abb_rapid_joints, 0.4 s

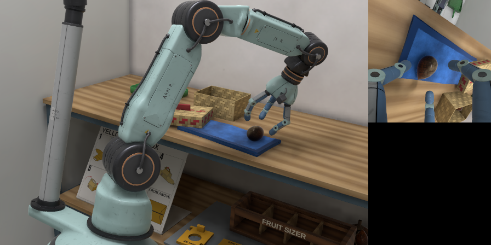R joints 33 11 87 23 92 -119, 399 -141 72, -14 42 -89, 17 90 40, 77, tips 0 -46 147, 40 23 146, -40 23 146. Torso joints 57. Base. Camera -813 -689 536, 78 53 -34, 57 -82 4
MoveAbsJ [32.7,11.1,86.8,23.4,92.4,-119.1], vmax, fine, tool0;
g_MoveTo 76.9;
Set_thumb [0.0,-46.3,146.6];
Set_index [40.3,23.1,146.4];
Set_middle [-40.3,23.2,146.5];
Set_torso [56.8];
Set_base [0.0,0.0,0.0];

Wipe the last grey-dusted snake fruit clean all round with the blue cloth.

MoveAbsJ [32.5,10.7,90.9,24.7,88.0,-117.3], vmax, fine, tool0;
g_MoveTo 65.8;
Set_thumb [0.0,-39.3,146.7];
Set_index [34.9,20.4,146.4];
Set_middle [-34.9,20.5,146.5];
Set_base [0.1,0.1,0.0];
